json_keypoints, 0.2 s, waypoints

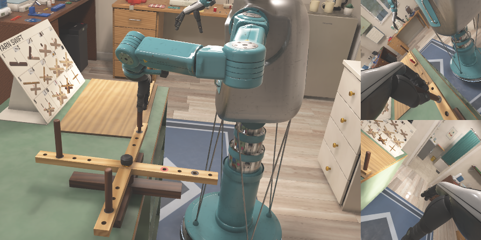R 349 -419 1016, 0 0 -100, 100 0 0, 96, tips 15 -12 123, 21 106 124, 4 106 125. L 346 389 964, 1 5 -100, -13 99 5, 7, tips 15 -34 124, 24 -52 126, 7 -58 126. Base. Camera 75 1348 1436, 14 -88 -46, -98 -19 8
{"right": {"points": [348.9, -418.6, 1136.1, 290.6, -418.9, 1016.2, 406.6, -418.6, 1015.9], "thumb": [15.1, -12.0, 123.1], "index": [21.2, 105.7, 124.2], "middle": [4.1, 106.3, 125.3]}, "left": {"points": [344.3, 383.1, 1083.9, 344.0, 402.2, 964.7, 347.5, 375.6, 963.5], "thumb": [15.4, -33.6, 124.5], "index": [23.8, -52.3, 125.6], "middle": [6.5, -58.4, 125.9]}, "base": [0.0, 0.0, 0.000]}

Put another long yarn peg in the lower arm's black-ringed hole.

{"right": {"points": [348.9, -418.7, 1136.1, 290.6, -418.9, 1016.2, 406.6, -418.7, 1015.9], "thumb": [15.0, -12.0, 123.1], "index": [21.2, 105.6, 124.3]}, "left": {"points": [345.1, 382.0, 1079.2, 345.2, 397.7, 959.8, 347.9, 377.9, 958.9], "thumb": [15.0, -41.1, 122.4], "index": [22.8, -50.3, 124.6], "middle": [6.2, -52.8, 123.6]}, "base": [0.0, -0.1, 0.000]}
